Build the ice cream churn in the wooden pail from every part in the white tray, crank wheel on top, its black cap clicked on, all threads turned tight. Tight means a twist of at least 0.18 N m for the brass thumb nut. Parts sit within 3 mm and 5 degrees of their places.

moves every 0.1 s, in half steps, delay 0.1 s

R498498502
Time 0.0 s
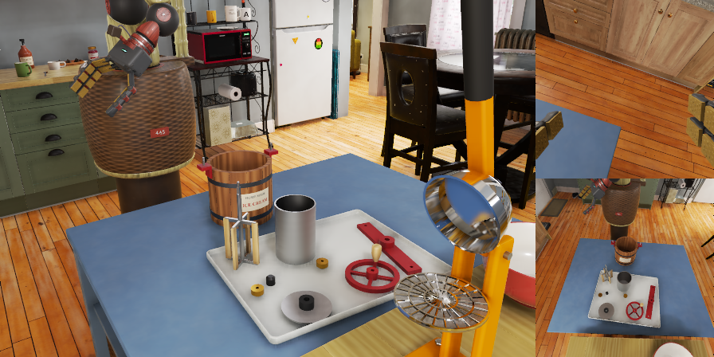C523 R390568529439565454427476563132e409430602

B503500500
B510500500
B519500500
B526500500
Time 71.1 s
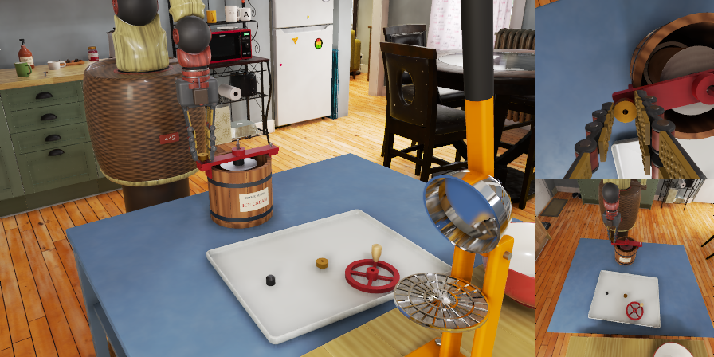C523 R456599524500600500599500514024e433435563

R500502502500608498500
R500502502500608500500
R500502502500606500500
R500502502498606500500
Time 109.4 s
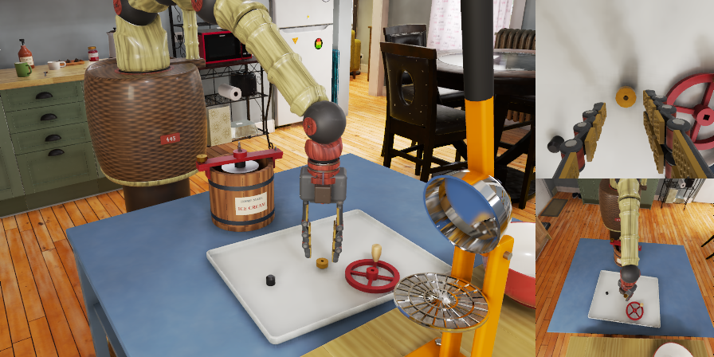C523 R524635466500600500599500488044e467512538

R500524512
R497528514
R499520506
R495510503
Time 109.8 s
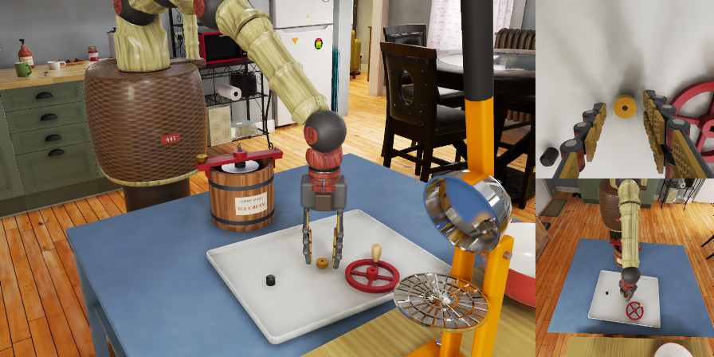C523 R525642468500600500599500488044e468516538

hold
hold
R497496504500500498470
hold
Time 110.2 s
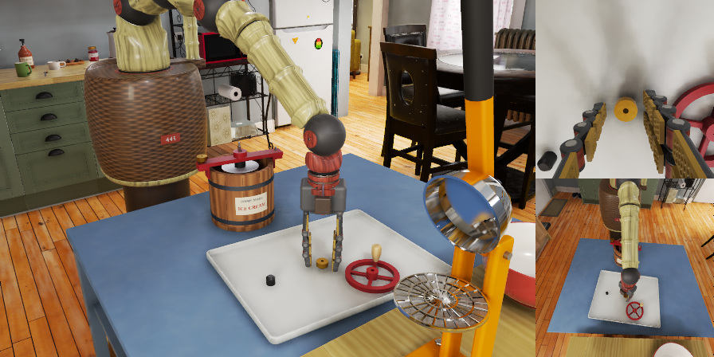C523 R525642468500600500599500488044e468516538

hold
hold
R496494501
hold
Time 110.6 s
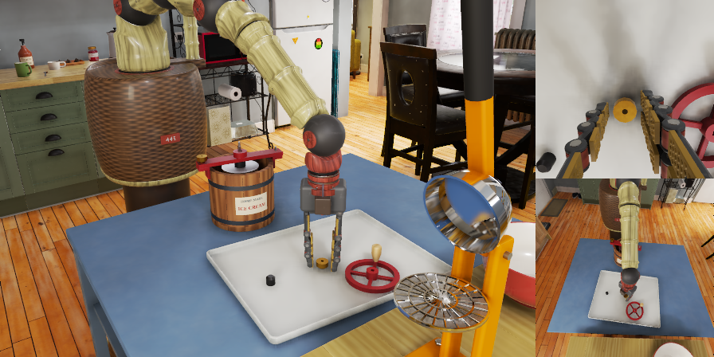C523 R525642468500600500599500488030e468516538

hold
hold
hold
hold
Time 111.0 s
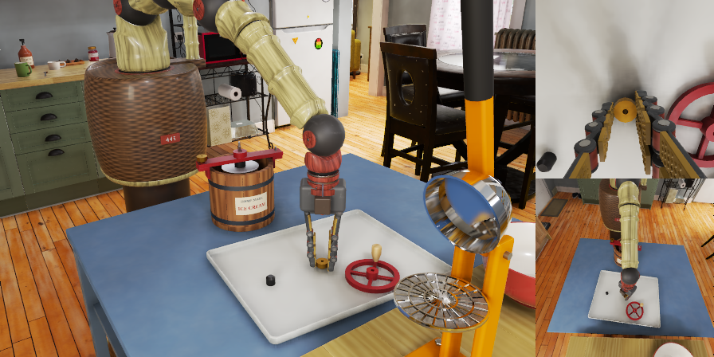C523 R525642468500600500599500488024e468516538

hold
hold
hold
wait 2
R495494503
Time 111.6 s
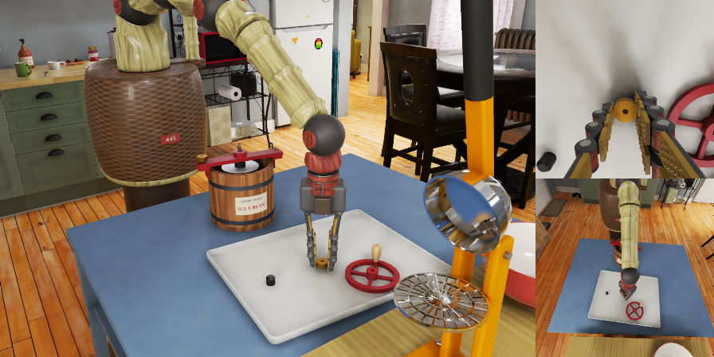C523 R525642468500600500599500488024e468516538

hold
hold
R498494502
R498492502
R495474505
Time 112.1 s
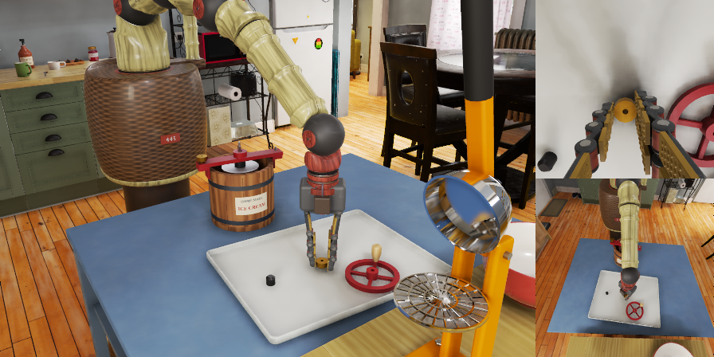C523 R525641468500600500599500488024e468515538

R494454511498496500500
R488434528498488500500
R480426549502478502500
R478424559502470502500
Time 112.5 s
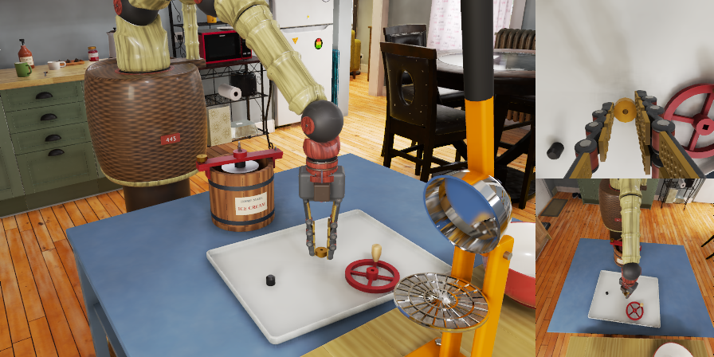C523 R523630474501600499600499497024e467498541

R477432563502464500500
R476438566502462500500
R476440566502462502500
R476442568502464502500
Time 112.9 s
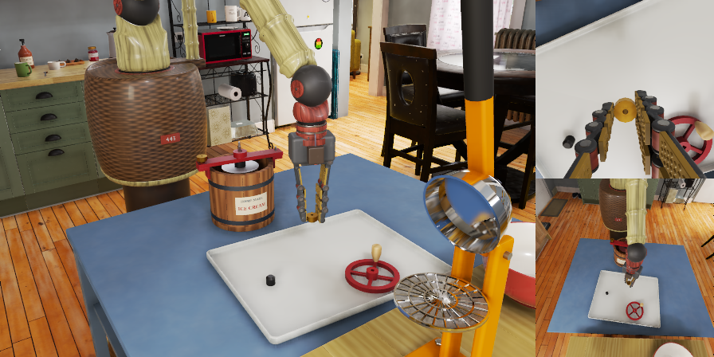C523 R519618486501600498598499521024e465478549

R473444570502464500500
R473446572502462500500
R473446572502462502500
R475448572502462502500
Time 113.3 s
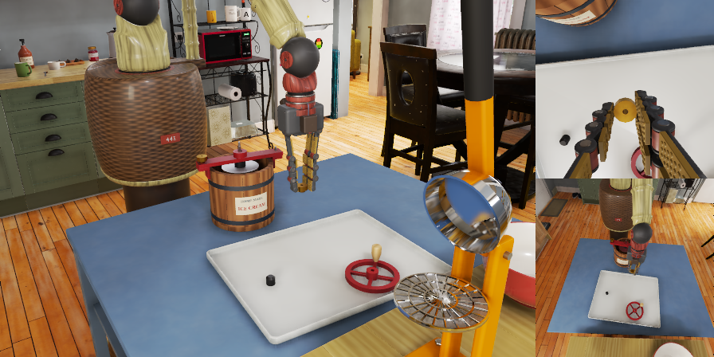C523 R514606501501600498588500547024e461461558

R474450574502462500500
R472452576502464500500
R472454576502464502500
R472456576502462502500
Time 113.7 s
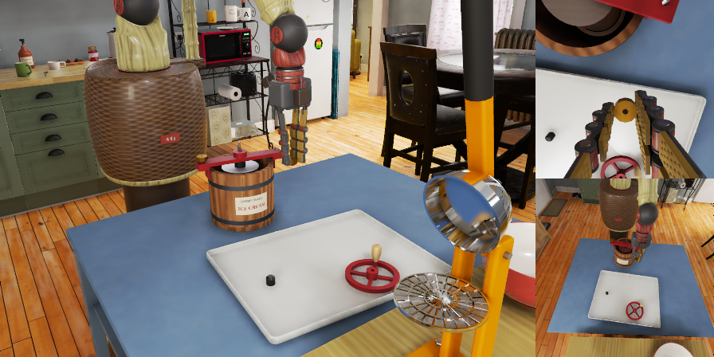C523 R508595519501600498570500572024e456448569

R472458578502462500500
R472460578502466500500
R474464576502472502500
R477474561502482502500
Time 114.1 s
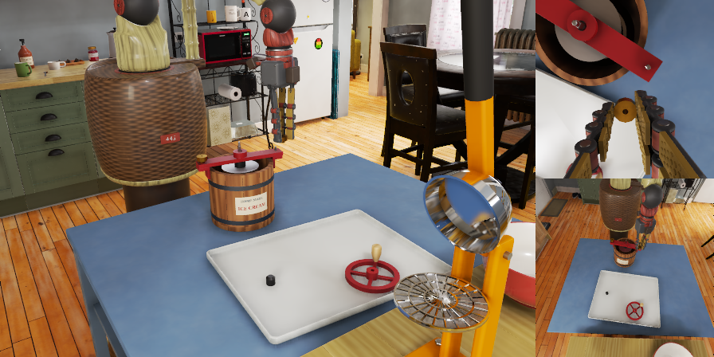C523 R504588534501600499551501586024e450438580

R483484543
R490492520502498500500
hold
R498498500502500500500
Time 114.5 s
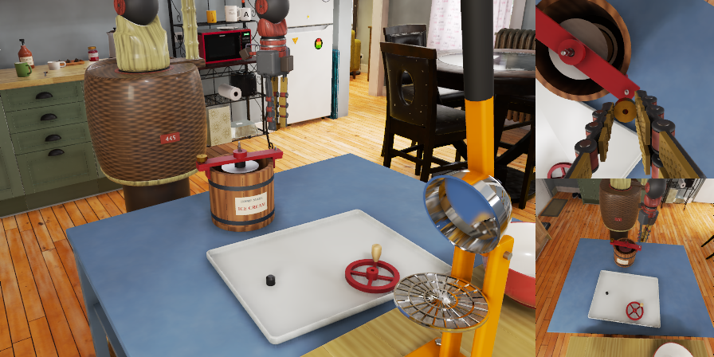C523 R501585541500600499546501589024e449435583

hold
R497498504
R495510505
R493526505
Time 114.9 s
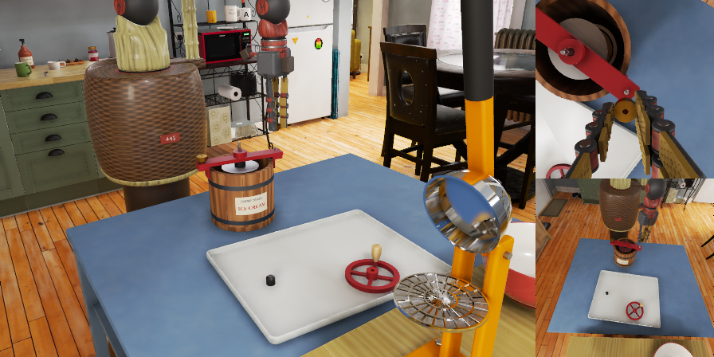C523 R501587542500600500546500589024e449436583

R495532503
R498528502
R498524502
R496522501
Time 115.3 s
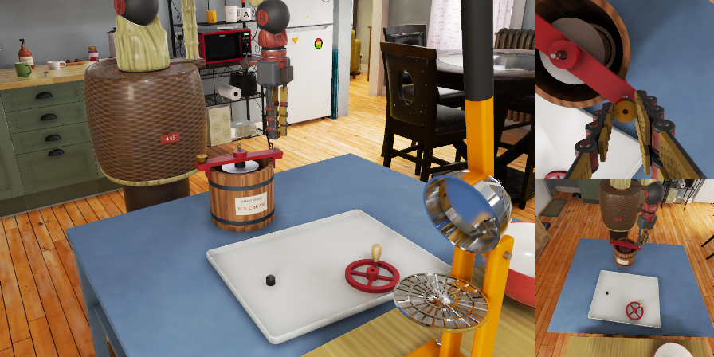C523 R501594542500600500546500589024e452440581

R496516501500500498500
R496512501
R496512501
R498512500
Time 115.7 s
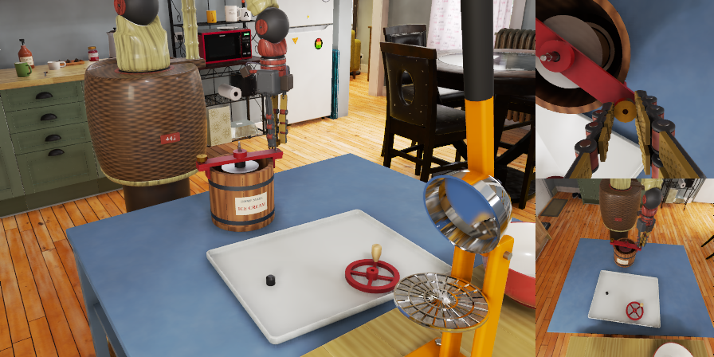C523 R501597542501600500546500589024e454442579

R498506500
hold
hold
R496500501500522500500
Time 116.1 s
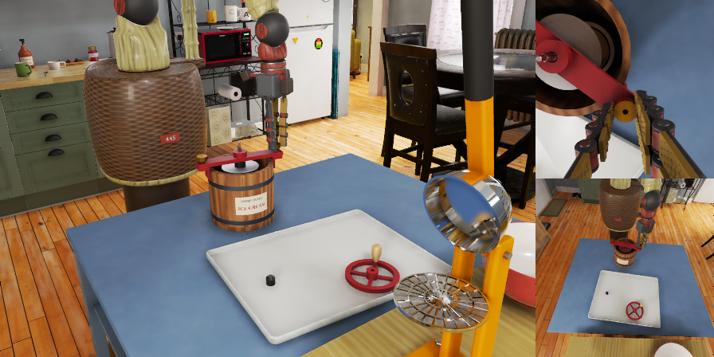C523 R501599542501600500546500589024e454443579

R496500501500550500500
R496500501500574500500
R498500502500592500500
R498500502500600500500
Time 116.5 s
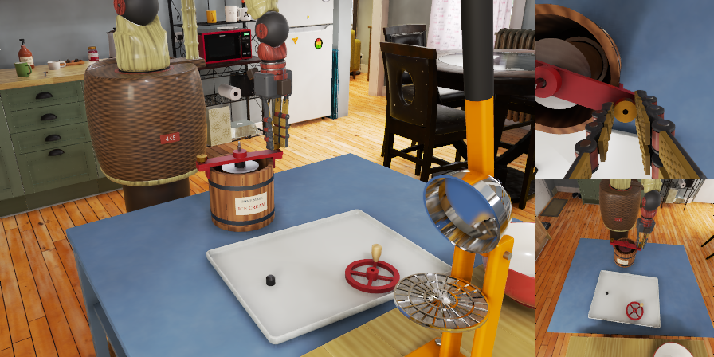C523 R501599542501600500584500555024e454443579

R498500500500602500500
R498500500500604500500
R498500500500604500500
R498500502500602500500
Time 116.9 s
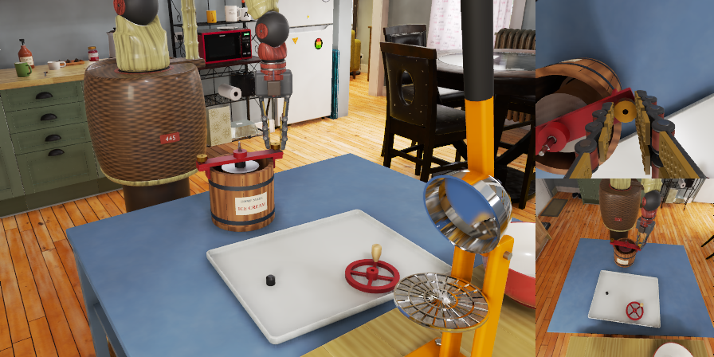C523 R501599542500600500598500482024e454443579

R498500502500602500500
R498500502500604500500
R498500500500604500500
R498500500500602500500
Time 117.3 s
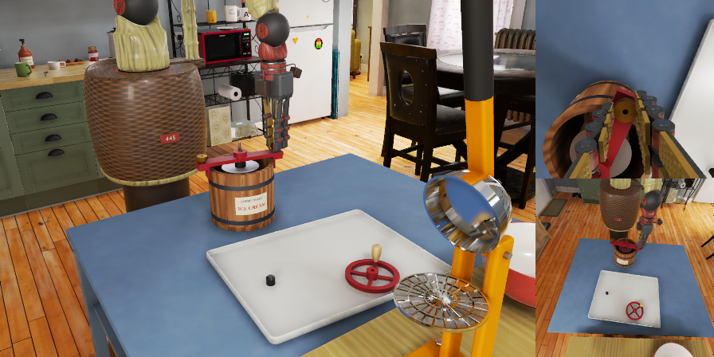C523 R501599542500600500551500414024e455443579

R496500499500602500500
R496500501500602500500
R496500501500600500500
R496500501500584500500
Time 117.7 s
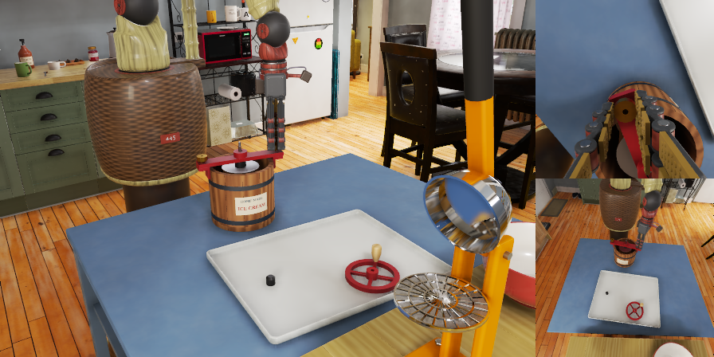C523 R501599542500600500488500401024e455443579

R496500501500564500510
R496500501500536500508
hold
hold
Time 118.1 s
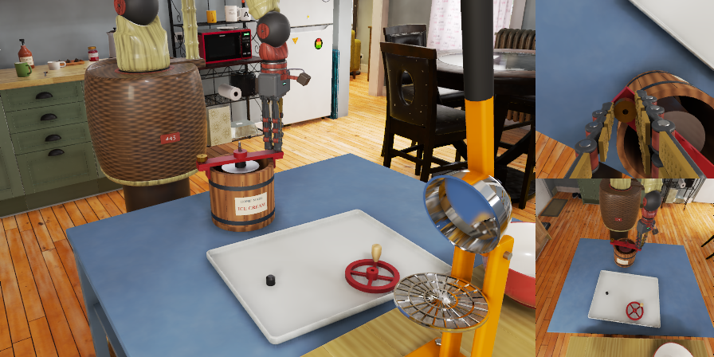C523 R501599542500600500459500409024e455443579

hold
hold
R496494501498496500500
R496496501498476500500
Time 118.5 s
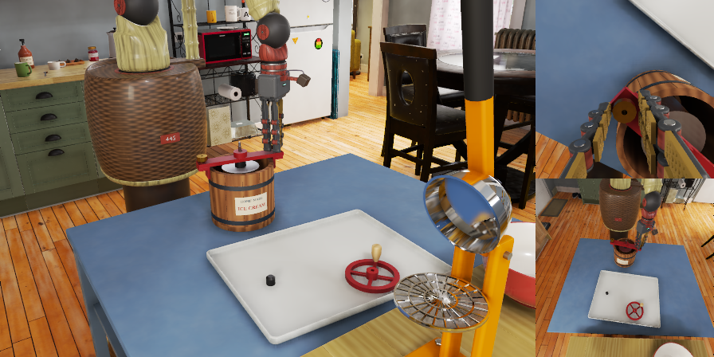C523 R501599542500600499460499408032e455443579

R498496502500450500500
R498496502500424500500
R498496500500404500500
R496498501500394500500
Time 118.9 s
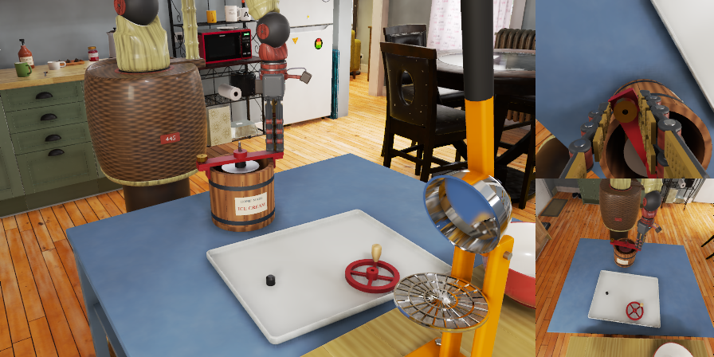C523 R501599542500600499512499401032e455443579

R496498501500392500500
R496496501500394500500
R498496500500394500500
R498496500500392500500
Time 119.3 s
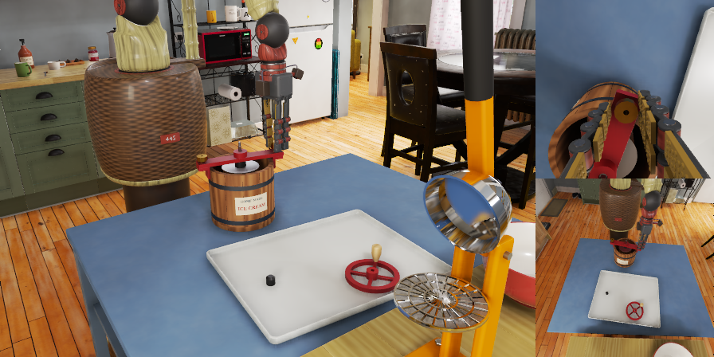C523 R501599542501600499580499440032e454443579

R496498501500392500500
R496498501500394500500
R496496501500394500500
R498496502500394500500
